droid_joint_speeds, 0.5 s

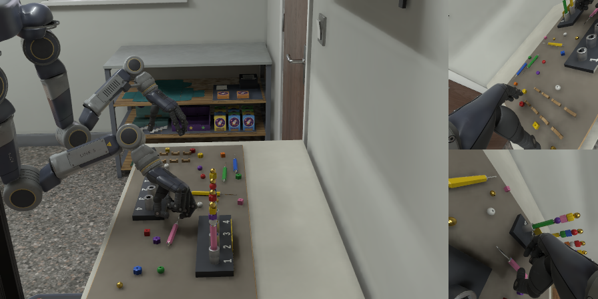R joints -58 17 44 96 -43 -77 9, 489 -174 801, -5 -40 -91, 99 -12 0, 14, tips 17 26 107, 17 66 107, 6 44 74, -10 40 65, -21 39 59. L joints 24 14 12 110 29 -101 -47, 419 322 858, 0 0 -100, -93 37 0, 96, tips 15 12 123, 21 -106 124, 4 -106 125, -13 -107 122, -28 -104 102. Torso joints 558. Base. Camera 631 -1271 1462, -1 92 -39, 100 0 -3

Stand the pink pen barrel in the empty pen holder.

[-0.01, -0.02, -0.01, -0.07, -0.03, 0.04, 0.06, 0.86, 0.000, 0.000, 0.000, 0.000, 0.000, 0.000, 0.000, 0.000, 0.000, 0.000, 0.000, 0.000, 0.000, 0.002, 0.001, 0.00, 0.00, 0.00, 0.00, 0.00, 0.00, 0.00, 0.00, 0.000, 0.000, 0.000, 0.000, 0.000, 0.000, 0.000, 0.000, 0.000, 0.000, 0.000, 0.000, 0.000, 0.000, 0.000, 0.000, 0.000, 0.000, 0.000]
